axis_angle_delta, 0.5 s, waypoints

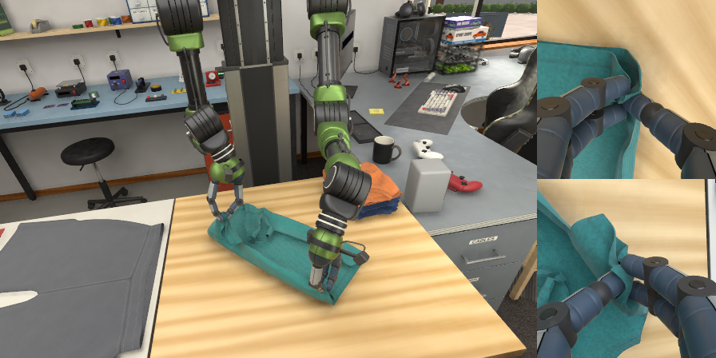R 492 -177 121, 40 -25 -88, 2 -96 29, 0, tips 0 -7 146, 12 4 148, -12 6 147. L 706 26 54, 6 -6 -100, 69 -72 8, 0, tips 0 6 146, 12 -6 147, -12 -7 147. Base. Camera 1134 -121 632, -83 9 -55, 16 99 -7

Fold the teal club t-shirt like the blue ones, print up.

right position: -4.2 4.0 -2.5; rotation: -1.00 0.07 -0.05 9.4; thumb: 0.0 1.0 -0.4; index: 0.0 -0.9 -0.4; middle: 0.0 -0.6 -0.2
left position: -1.4 1.6 -0.5; rotation: -0.71 -0.70 0.00 7.5; thumb: 0.0 -1.7 -0.8; index: 0.0 1.3 -0.6; middle: 0.0 1.2 -0.5
base: 0.0 0.0 0.0
